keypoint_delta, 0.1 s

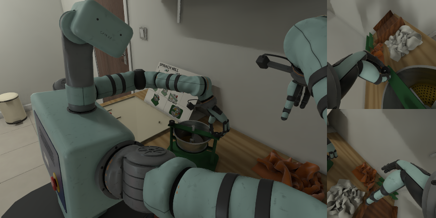R 323 233 406, 0 100 0, 75 0 66, 81, tips 13 -10 103, 18 89 104, 3 89 105. L 216 455 605, 0 100 0, -84 0 54, 18, tips 17 -24 104, 17 -56 105, 3 -52 103. Base. Camera 629, 0 50 87, 100 0 0

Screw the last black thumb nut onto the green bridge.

R500500500 L500500498495499504503500498t501501500i500498500m500499500 B500500500
